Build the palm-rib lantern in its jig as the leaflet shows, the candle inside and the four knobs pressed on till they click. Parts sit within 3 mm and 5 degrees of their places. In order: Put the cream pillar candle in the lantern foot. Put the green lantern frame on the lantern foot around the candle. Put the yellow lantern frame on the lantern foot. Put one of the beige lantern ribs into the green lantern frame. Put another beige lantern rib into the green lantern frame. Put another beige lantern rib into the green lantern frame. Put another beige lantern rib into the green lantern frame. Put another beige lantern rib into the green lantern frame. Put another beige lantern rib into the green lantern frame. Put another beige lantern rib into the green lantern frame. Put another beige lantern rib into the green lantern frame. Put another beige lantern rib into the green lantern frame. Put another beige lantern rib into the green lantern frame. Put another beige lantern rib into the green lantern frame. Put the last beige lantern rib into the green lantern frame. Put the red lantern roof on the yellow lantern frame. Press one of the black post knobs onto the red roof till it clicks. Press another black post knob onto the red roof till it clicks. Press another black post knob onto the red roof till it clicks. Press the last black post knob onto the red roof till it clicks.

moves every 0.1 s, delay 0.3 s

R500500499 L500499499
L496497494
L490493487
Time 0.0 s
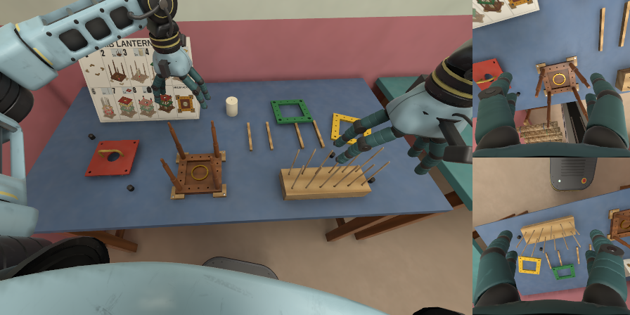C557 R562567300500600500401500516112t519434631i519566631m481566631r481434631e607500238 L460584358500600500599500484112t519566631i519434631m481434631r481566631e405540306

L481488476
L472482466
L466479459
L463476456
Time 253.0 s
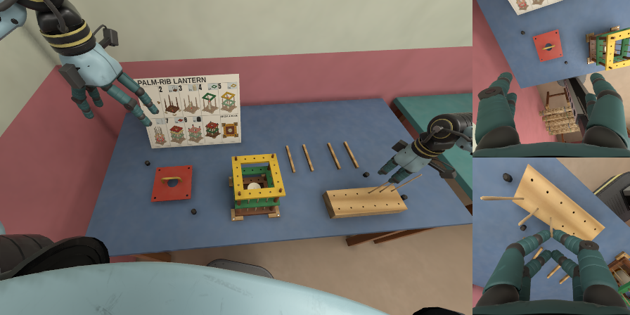C557 R621633325500600500424500435002t519491631i519509632m481507632r481493632e621546255 L436569328500600500599500484112t519566631i519434631m481434631r481566631e381540281

hold
hold
R500493498
R500487499
R500477499
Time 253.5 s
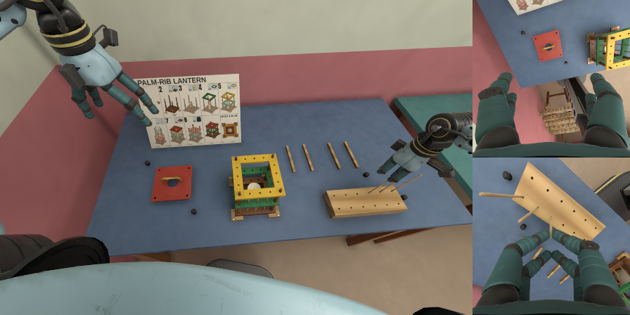C557 R621633326500600500424500435002t519491631i519509631m481508631r481493631e621546256 L436569328500600500599500484112t519566631i519434631m481434631r481566631e381540281

R498469499
R490459500
R480453502500499500500
R463454505
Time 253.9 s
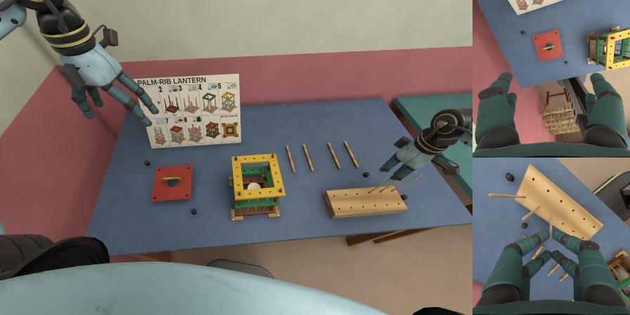C557 R621628326500600500424500435002t519491631i519509631m481508631r481493631e621545255 L436569328500600500599500484112t519566631i519434631m481434631r481566631e381540281

R450459507499498500500
R440465509
R435468510499498500500e488484523
R432470510e485481526
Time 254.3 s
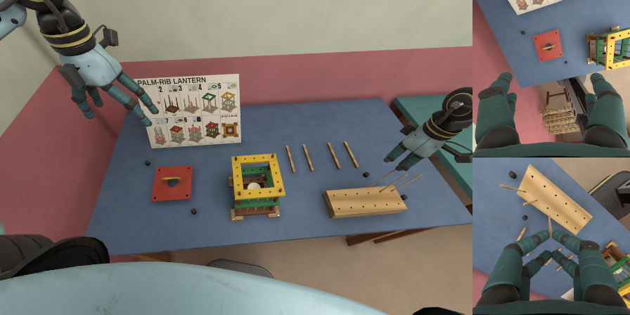C557 R614614327500600501424501435002t519491631i519509631m481508631r481493631e622541252 L436569328500600500599500484112t519566631i519434631m481434631r481566631e381540281

R432470510500498500500
R432470509
R432470509500498501500
R432470509
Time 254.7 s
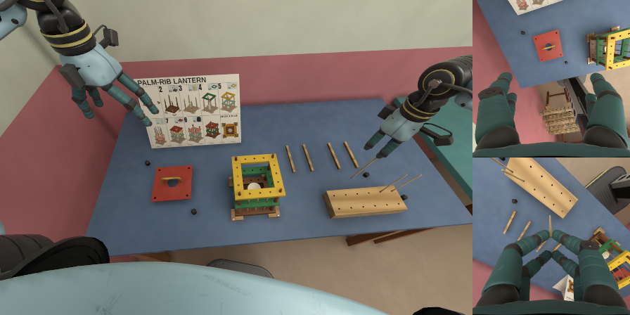C557 R593604331501600500426501433002t519491631i519509631m481508631r481493631e619536258 L436569328500600500599500484112t519566631i519434631m481434631r481566631e381540281

R433471510500498501500
R433470510500498501500e465482533
R433470509500498501500e461481532
R433470509500498501500
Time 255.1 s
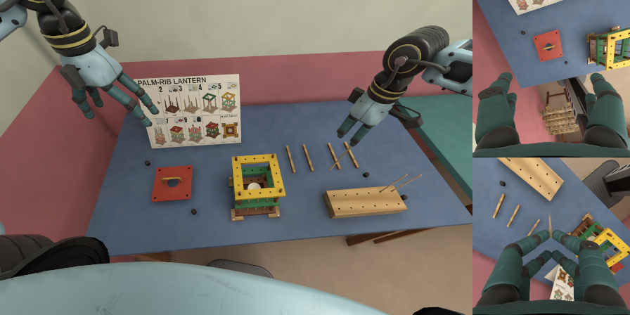C557 R571594334501600500427501432002t519491631i519509631m481508631r481493631e612531268 L436569328500600500599500484112t519566631i519434631m481434631r481566631e381540281

R433471509
R433474509500498501500
R433480509
R439491508500498501500
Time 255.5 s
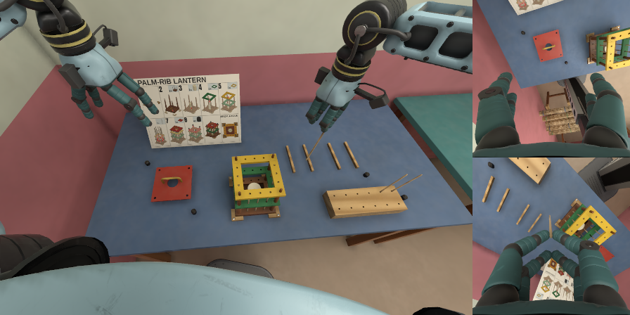C557 R549584337501600500428500430002t519491631i519509631m481508631r481493631e600524278 L436569328500600500599500484112t519566631i519434631m481434631r481566631e382540281

R449503507
R465511504
R481514502
R493511500
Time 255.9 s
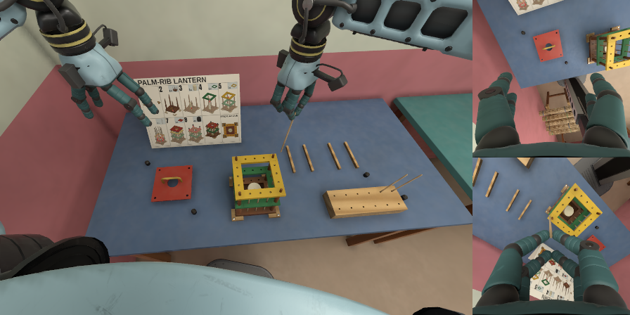C557 R528578340501600499430500429002t519491631i519509631m481508631r481493631e584521286 L436569328500600500599500484112t519566631i519434631m481434631r481566631e382540281

hold
hold
hold
hold
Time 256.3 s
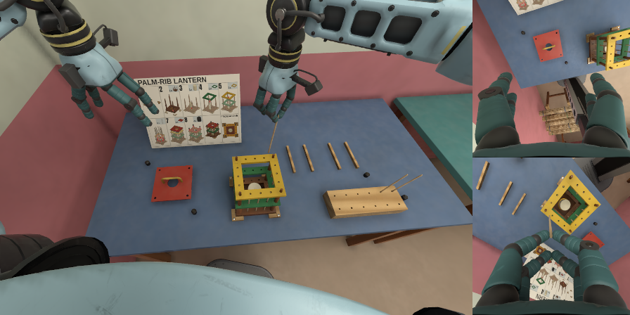C557 R521582341500600499430500429002t519491631i519509631m481508631r481493631e577523290 L436569328500600500599500484112t519566631i519434631m481434631r481566631e382540281

hold
hold
R502500498
R503500498
hold
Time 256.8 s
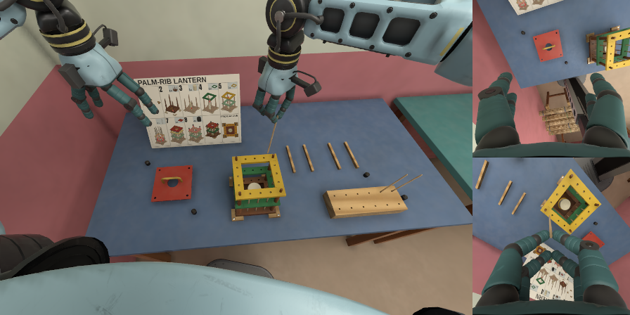C557 R520583341500600499430500429002t519491631i519509631m481508631r481493631e577523290 L436569328500600500599500484112t519566631i519434631m481434631r481566631e382540281

hold
R501499499
hold
hold
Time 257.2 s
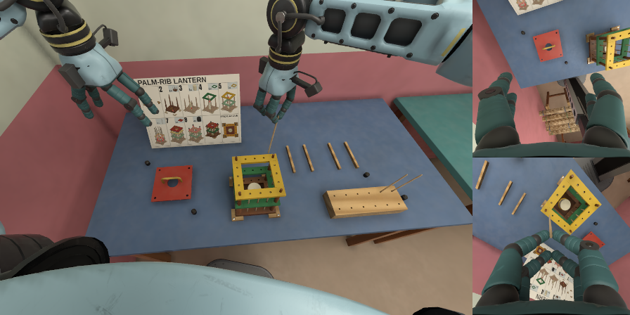C557 R521583341500600500430500429002t519491631i519509631m481508631r481493631e578523290 L436569328500600500599500484112t519566631i519434631m481434631r481566631e382540281

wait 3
R501504499499500500500
R500509500498500500500
R500512500497500501500
R500511501
R500507500
R501504499
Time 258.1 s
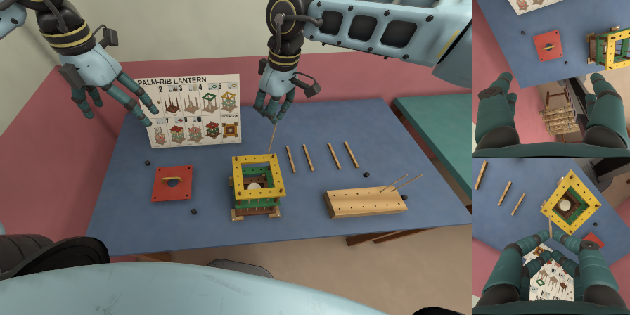C557 R521584342500600498430499429002t519491631i519509631m481508631r481493631e577524290 L436569328500600500599500484112t519566631i519434631m481434631r481566631e382540281

R501501498
hold
hold
hold
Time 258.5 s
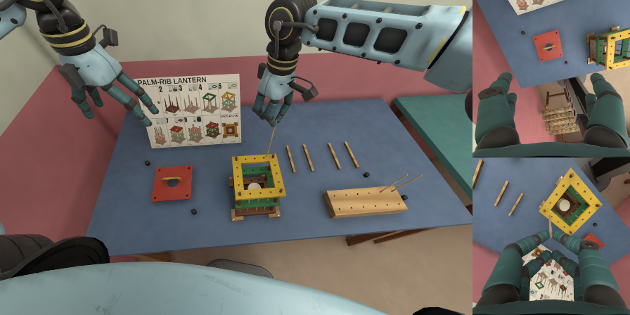C557 R520587342499600497430497429002t519491631i519509631m481508631r481493631e576526291 L436569328500600500599500484112t519566631i519434631m481434631r481566631e382540280

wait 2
R498500498
R496500497
R494501497
R494502498499500500500
R497505498
